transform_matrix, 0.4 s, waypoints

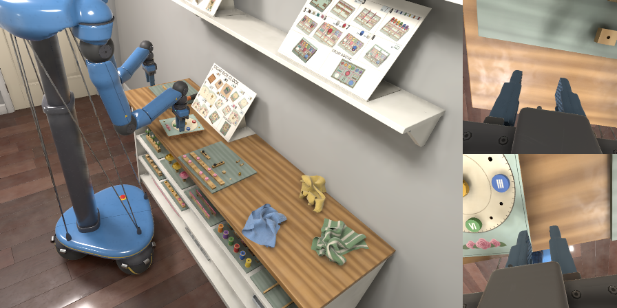R 417 -30 887, 0 1 -100, 24 -97 0, 26. L 336 473 904, 6 4 -100, 25 -97 -3, 44. Base. Camera 117 -1449 1862, 31 73 -61, 94 -32 10
right matrix: 0.971 0.241 0.004 0.417 0.241 -0.971 0.005 -0.030 0.005 -0.004 -1.000 0.887; gripper: 0.026
left matrix: 0.965 0.254 0.060 0.336 0.251 -0.967 0.043 0.473 0.069 -0.026 -0.997 0.904; gripper: 0.044
base: 0.000 0.000 0.000

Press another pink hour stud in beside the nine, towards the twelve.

right matrix: 0.991 -0.134 -0.002 0.406 -0.134 -0.991 -0.001 -0.181 -0.002 0.001 -1.000 0.876
left matrix: 0.965 0.254 0.060 0.336 0.251 -0.967 0.044 0.472 0.069 -0.027 -0.997 0.904
